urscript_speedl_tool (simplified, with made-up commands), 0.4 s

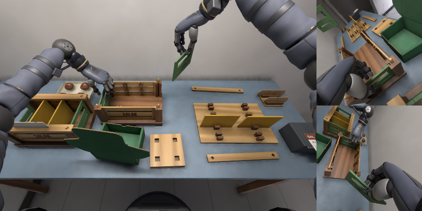R 99 287 484, 8 100 -3, -90 8 42, 2, tips 13 36 125, 21 56 124, 4 52 122, -12 65 122, -27 67 110. L -259 478 450, -7 100 -3, -99 -6 13, 21, tips 15 -28 124, 22 -65 125, 5 -64 124, -12 -73 122, -28 -75 109. Base. Head 0 52. Camera 607, 0 78 62, 100 0 0

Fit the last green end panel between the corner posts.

right: speedl(in_tool([0.000, 0.000, 0.000, 0.00, 0.00, 0.00]), a=5)
right: rq_move(255)
right: set_thumb([0.000, 0.000, 0.000])
right: set_index([0.000, 0.000, 0.000])
right: set_middle([0.000, 0.000, 0.000])
right: set_ring([0.000, 0.000, 0.000])
right: set_little([0.000, 0.000, 0.000])
left: speedl(in_tool([-0.001, 0.002, -0.025, 0.00, 0.00, 0.00]), a=5)
left: rq_move(191)
left: set_thumb([0.000, 0.000, 0.000])
left: set_index([-0.002, -0.002, 0.002])
left: set_middle([-0.001, -0.002, 0.003])
left: set_ring([0.000, 0.009, 0.000])
left: set_little([0.002, 0.009, 0.000])
set_base([0.000, 0.000, 0.000])
set_head([0.00, 0.00])
